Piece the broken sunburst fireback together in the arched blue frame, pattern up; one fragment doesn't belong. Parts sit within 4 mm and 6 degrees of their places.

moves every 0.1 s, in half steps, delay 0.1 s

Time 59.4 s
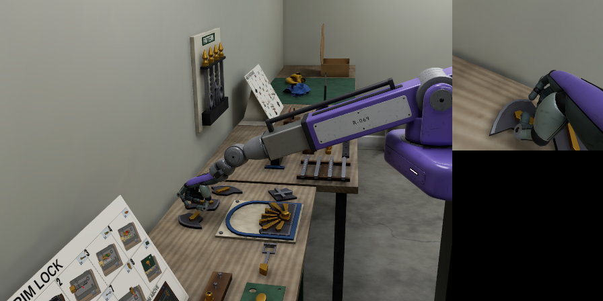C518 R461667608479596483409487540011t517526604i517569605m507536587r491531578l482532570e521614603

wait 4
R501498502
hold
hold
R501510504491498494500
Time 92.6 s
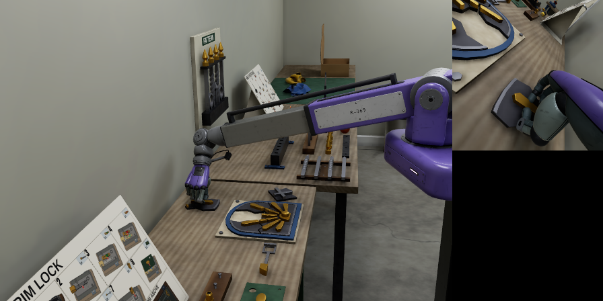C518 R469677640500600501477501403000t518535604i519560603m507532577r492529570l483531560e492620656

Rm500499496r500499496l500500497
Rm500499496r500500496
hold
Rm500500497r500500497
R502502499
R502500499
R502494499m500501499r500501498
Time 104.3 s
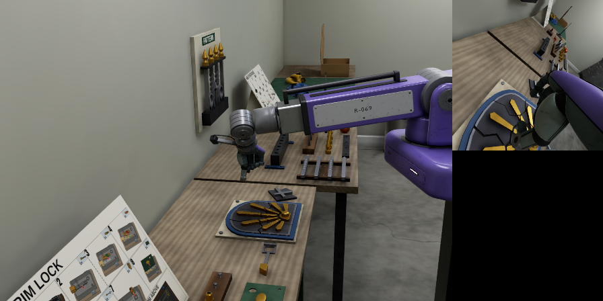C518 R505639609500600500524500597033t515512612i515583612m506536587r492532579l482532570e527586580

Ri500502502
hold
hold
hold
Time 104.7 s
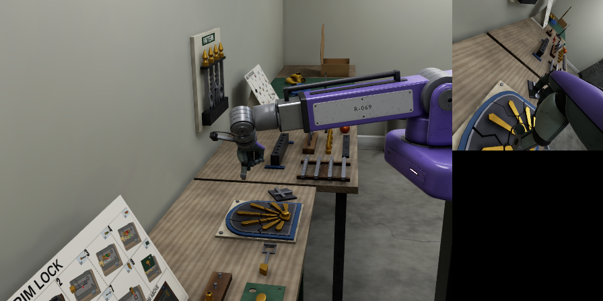C518 R505638609500600500524500597035t515510613i515585614m506536587r492532579l482532570e527585580

hold
hold
hold
hold
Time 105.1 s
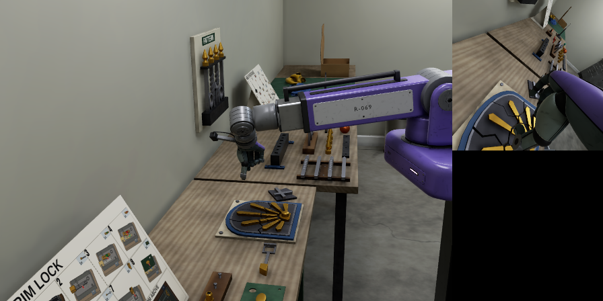C518 R505638609500600500524500597035t515510613i515585614m506536587r492532579l482532570e527585580

hold
hold
hold
hold
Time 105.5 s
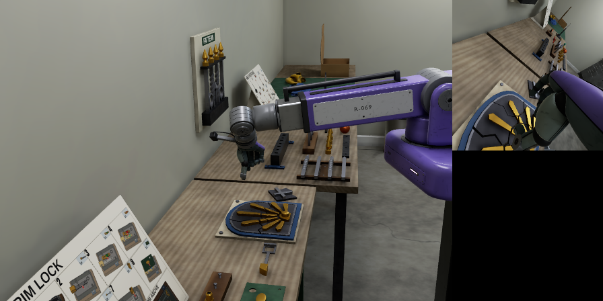C518 R505638609500600500524500597035t515510613i515585614m506536587r492532579l482532570e527585580

done
